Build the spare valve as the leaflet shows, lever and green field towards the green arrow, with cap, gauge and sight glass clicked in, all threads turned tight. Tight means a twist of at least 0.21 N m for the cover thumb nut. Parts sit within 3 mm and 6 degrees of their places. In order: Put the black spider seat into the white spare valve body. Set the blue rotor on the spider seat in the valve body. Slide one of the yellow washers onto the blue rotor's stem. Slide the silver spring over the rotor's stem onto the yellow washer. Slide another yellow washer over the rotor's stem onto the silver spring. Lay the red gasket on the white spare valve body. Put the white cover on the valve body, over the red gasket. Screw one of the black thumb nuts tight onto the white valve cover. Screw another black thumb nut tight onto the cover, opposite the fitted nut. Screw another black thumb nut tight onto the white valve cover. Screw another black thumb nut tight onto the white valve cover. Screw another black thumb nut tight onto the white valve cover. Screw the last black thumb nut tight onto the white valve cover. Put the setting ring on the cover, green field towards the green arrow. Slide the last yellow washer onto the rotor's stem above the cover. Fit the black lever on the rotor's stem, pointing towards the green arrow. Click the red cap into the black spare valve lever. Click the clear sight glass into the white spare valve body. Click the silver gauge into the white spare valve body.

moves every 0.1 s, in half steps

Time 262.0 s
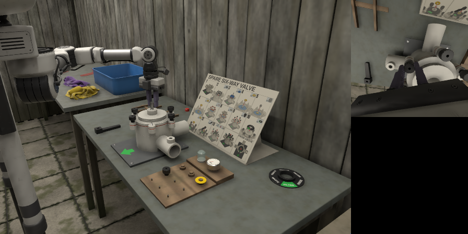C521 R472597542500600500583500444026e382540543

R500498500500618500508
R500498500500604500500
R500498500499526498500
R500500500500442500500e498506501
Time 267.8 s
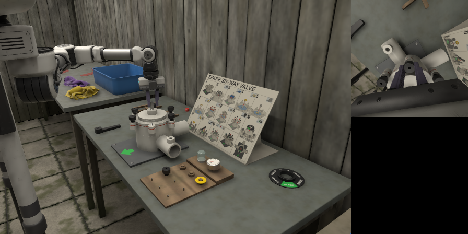C521 R472597542500600500599500514025e382538543

R501498502501620498500
R501498502501618498500
R501498502499618498500
R501498502499620498510
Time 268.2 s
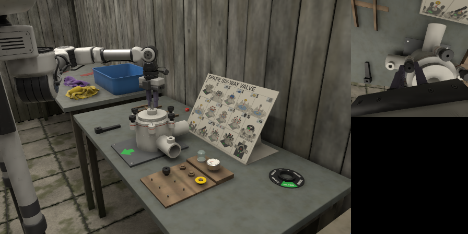C521 R472597542500600500576500436025e382540543

R501498502499620498509
R501498502499604498500
R502498501499526498500e498510501
R499500498500440500500
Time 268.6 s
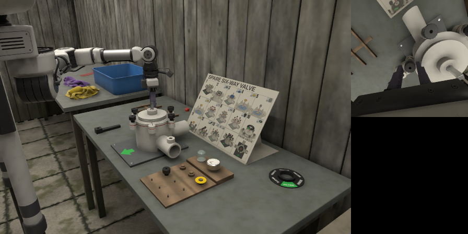C521 R472597542500600500526500404034e382541543

R499500498500392500500
R500500500500382500500
R500500500500380500500
R500500500500380500500
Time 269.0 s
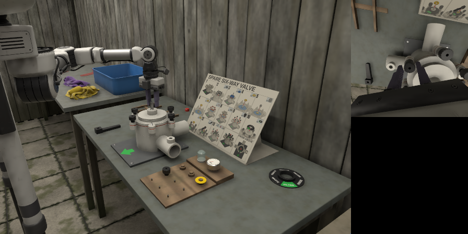C521 R472597542500600500581500442034e382540543

R500500500500382500500
R500500500498382501500e500498500
R500500500498380501500
R500500500500380500500
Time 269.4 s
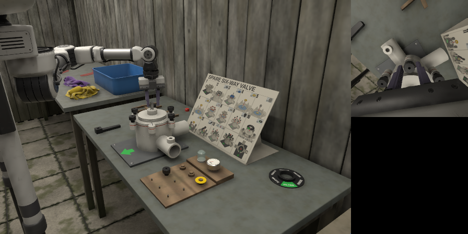C521 R472597542500600500595500532034e382538543

R500500500500382500500
R499500498500382500500
R500500500500382500500
R500500500500380500500
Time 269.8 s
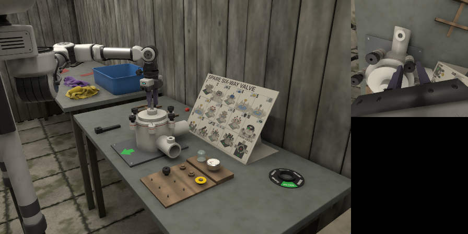C521 R472597542500600500540500591034e382535543

R500500500500380500500e498492499
R500500500500382500500
R500500500500382500500
R500500500500380500500
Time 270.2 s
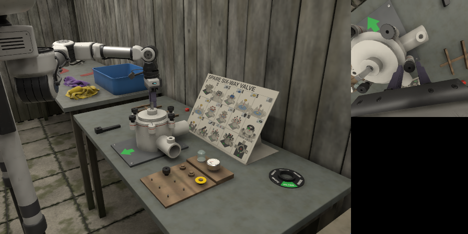C521 R472597542500600500459500591034e382533542

R500500500500380500500
R500500500500382500500
R500500500500382500500e499488498
R500500500500382500500
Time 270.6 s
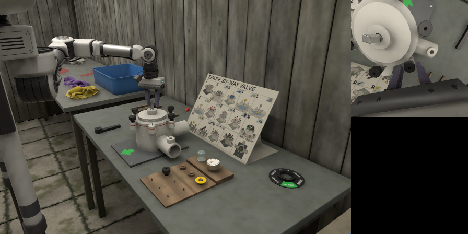C521 R472597542500600500409500541034e382530542

R500500500500380500500
R502500499500380500500
R500500500500382500500
R500500500500382500482
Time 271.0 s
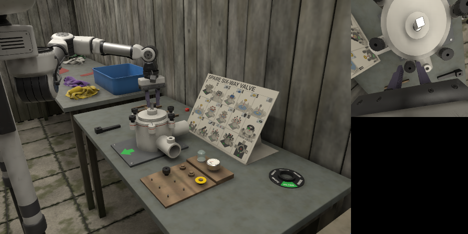C521 R472597542500600500413500450034e383525541

R500498500500380500500
R500500500500388500500e501484496
R500500500500428500500
R500500500500470500500
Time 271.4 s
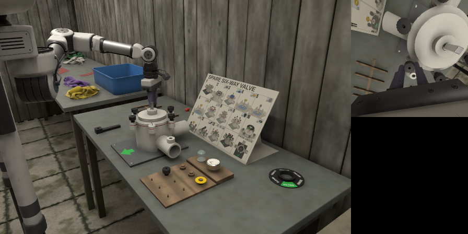C521 R472597542500600500468500405026e383522540

hold
hold
hold
hold
R500500500500548500500
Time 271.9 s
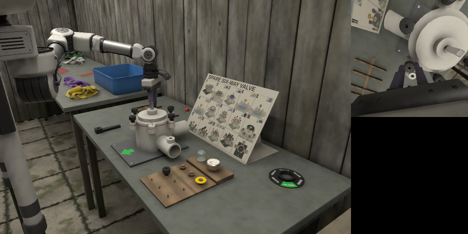C521 R472597542500600500468500405026e383522540

R500500500500594500500
R500500500500616500500
R500500500500618500500
R500500500500618500500
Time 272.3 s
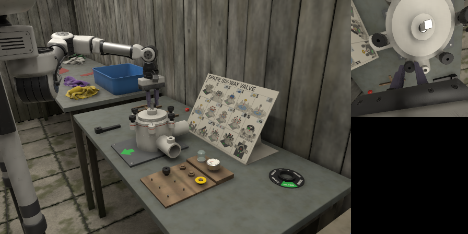C521 R472597542500600500409500458026e383525541

R500500500500618500500
R500500500500620500500
R501500502500620500500
R501500502500620500500
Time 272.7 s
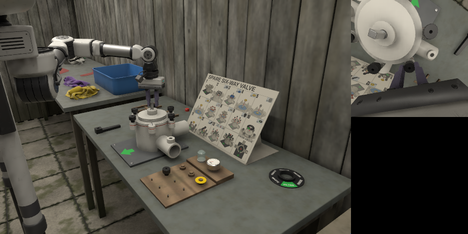C521 R472597542500600500408500539026e382529542

R501500502500618500500
R501500502500618500500
R501500502500618500500
R502500501500620500500e497520503
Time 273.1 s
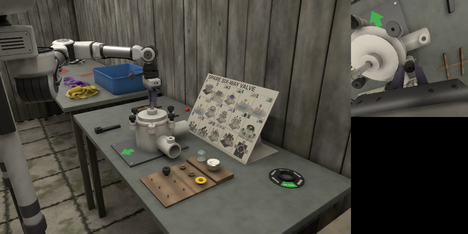C521 R472597542500600500466500594026e382532542

R502500499500620500500
R502500499500618500500
R500500500499618498500
R501500502499620498500
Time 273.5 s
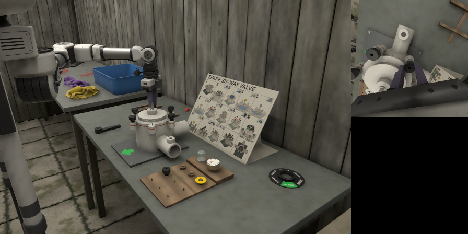C521 R472597542500600500547500588026e382536543

R500500500502620499500
R502500499502620499500
R502500499502622499500
R500500500500622500500
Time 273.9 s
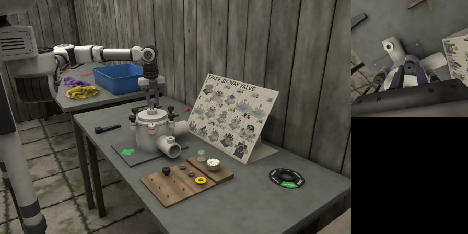C521 R472597542500600500597500525027e382538543

R501500502500622500500
R501500502500622500500
R500500500500616500500
R500500500500576500500
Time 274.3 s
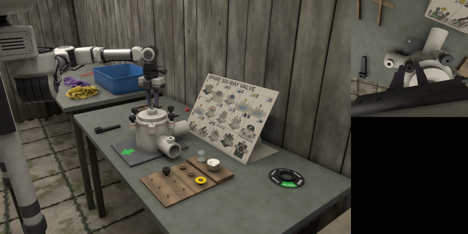C521 R472597542500600500590500456028e382540543

R500500500500534500500
hold
hold
R500500500500548500500
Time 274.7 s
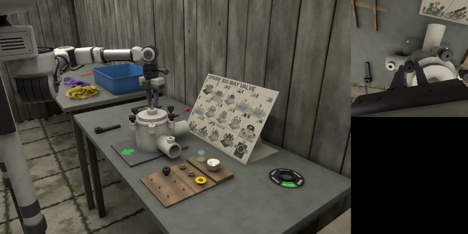C521 R472597542500600500583500444027e382540543

R500500500502586499500
R500500500502572499500
R499500498500530500500
hold
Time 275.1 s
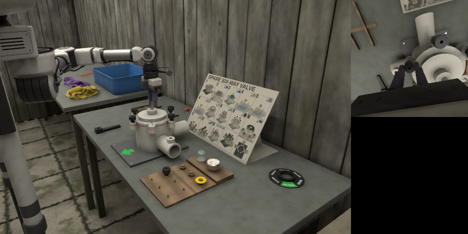C521 R472597542500600500554500416026e382540543

hold
R498500501500504500510
R498500501500504500508
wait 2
R500500500
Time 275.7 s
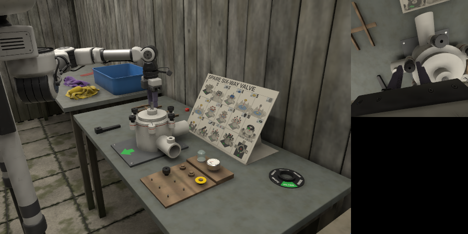C521 R472597542500600500553500415034e382540543

hold
hold
hold
R499470498
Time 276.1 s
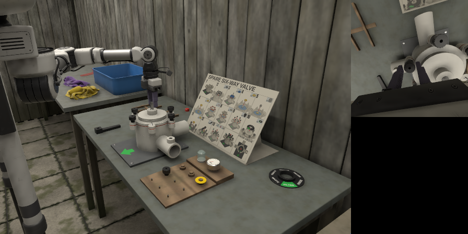C521 R472597542500600500552500415034e382540543

R502442493500500500506
R505426475500492500500
R509430453500480500500
R513438431500470500500
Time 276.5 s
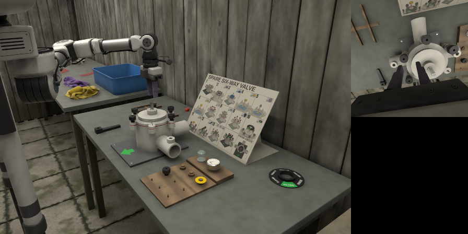C521 R473583535500600501560500420038e383533542

R516450414498464501500e530468497
R518466407498462501500e537474497
R518482407500460500500
R518502407500460500500
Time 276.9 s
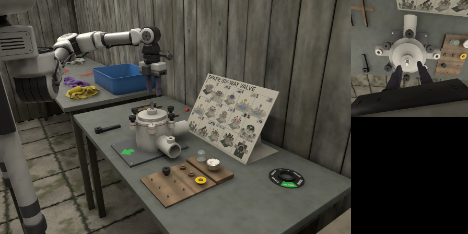C521 R477577517500600501579500439040e390527542

R517516405498460501500
R519536404498460501500
R519550404498460501500
R517558405500460500500
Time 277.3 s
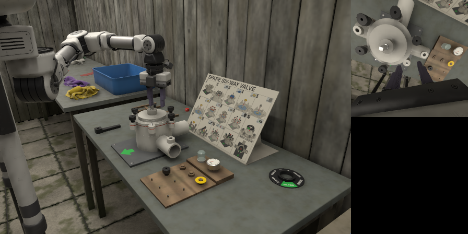C521 R481584497500600500593500463040e400525541

R518560407500462500500
R517566411500462500500
R516572416498464501500
R515578418498466501500
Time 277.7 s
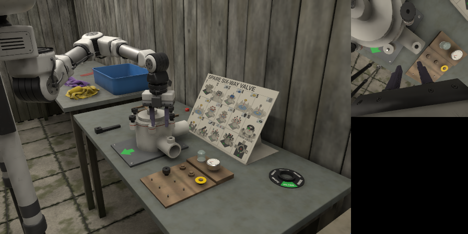C521 R484598479499600500599501488040e416526539

R516578420499466498500
R516580420499466498500
R516578420499468498500
R514576429498472501500
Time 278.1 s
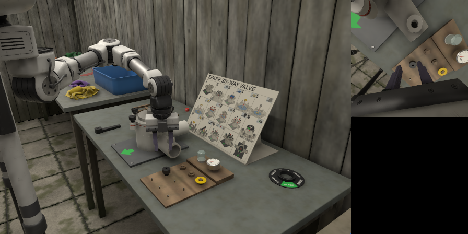C521 R487615463500600500599500511040e433533533

R510568445500476500500e559546474
R507542469500484500500
R502516487
hold
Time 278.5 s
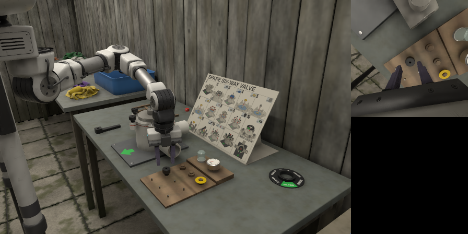C521 R488622457499600500598501521040e441539530

hold
hold
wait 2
R503524503
R503546503499500498500
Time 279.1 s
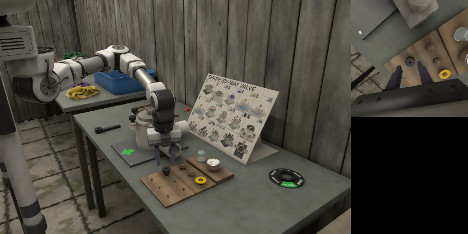C521 R489623457500600500598500520040e441540530

R503544503
R502524501
hold
hold
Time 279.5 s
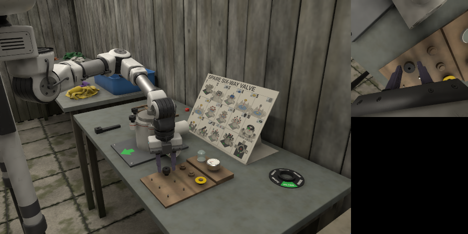C521 R489630458500600500598500520040e442544530

R500500500
R500500500500500500476
hold
hold
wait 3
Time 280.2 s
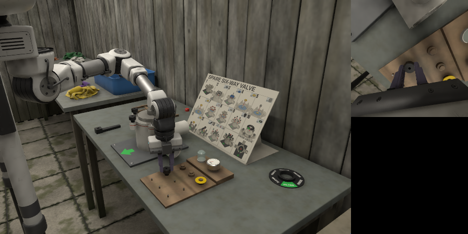C521 R489630457500600500598500520025e442544530

hold
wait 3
R499472502
R496446507500496500500
R493430517500466500500
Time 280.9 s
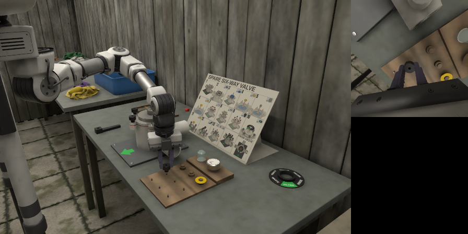C521 R489624458501600500598500521025e440540530

R490432528500432500500
R486436538501406502500
R482438545501394502500
R481440548500388500500
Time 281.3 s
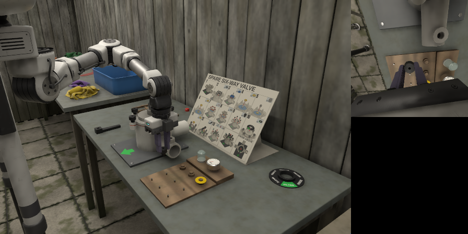C521 R486611465500600500570500572025e431532534

R480440550500388500500
R480440550501388502500e438464517
R481440549501388502500e439460512
R481442549500388500500
